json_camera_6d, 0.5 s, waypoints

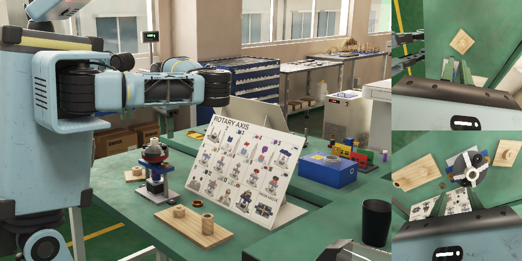R -100 8 1392, 2 96 29, -50 -24 83, 47. L -268 -53 1562, 2 96 28, 77 -19 60, 15. Base. Camera 643, -2 -96 -28
{"right": {"position": [-0.100, 0.008, 1.392], "rotation": [-0.863, 0.163, -0.478, -0.504, -0.237, 0.830], "gripper": 0.047}, "left": {"position": [-0.268, -0.053, 1.562], "rotation": [-0.633, -0.210, 0.745, 0.774, -0.194, 0.603], "gripper": 0.015}, "base": [0.000, 0.000, 0.000]}

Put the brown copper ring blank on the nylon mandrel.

{"right": {"position": [0.000, 0.106, 1.366], "rotation": [-0.776, 0.193, -0.600, -0.630, -0.208, 0.748], "gripper": 0.050}, "left": {"position": [-0.267, -0.053, 1.561], "rotation": [-0.633, -0.211, 0.745, 0.774, -0.193, 0.603], "gripper": 0.015}, "base": [0.000, 0.000, 0.000]}
